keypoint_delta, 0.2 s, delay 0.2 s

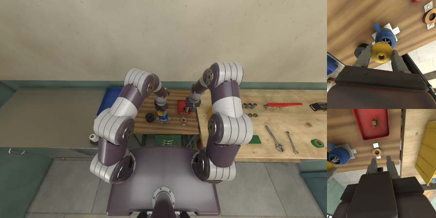R 196 691 436, -1 100 -1, 100 1 1, 30. L -17 717 433, -1 100 0, 73 1 -69, 58. Base. Head 0 57. Camera 834, 0 84 54, 100 0 0

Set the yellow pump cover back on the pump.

R545499502501501500501500500 L517524501491500505510501494 B500500500
